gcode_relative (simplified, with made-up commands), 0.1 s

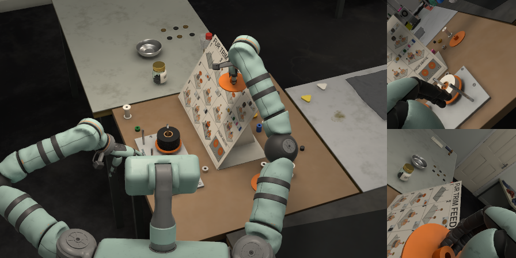R 736 -174 312, 4 1 -100, 100 7 4, 16, tips 13 24 104, 18 52 105, 4 52 105. L 501 140 132, 0 0 -100, -45 89 0, 81, tips 13 11 103, 18 -89 104, 4 -89 106. Base. Camera -699 -111 1428, 73 3 -68, 4 -100 0

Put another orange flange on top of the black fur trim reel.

T1 G91 G1 X-0.2 Y22.3 Z-8.1 A-0.3 B0.3 C1.5 S0.8
T2 G91 G1 X0.0 Y0.3 Z-0.1
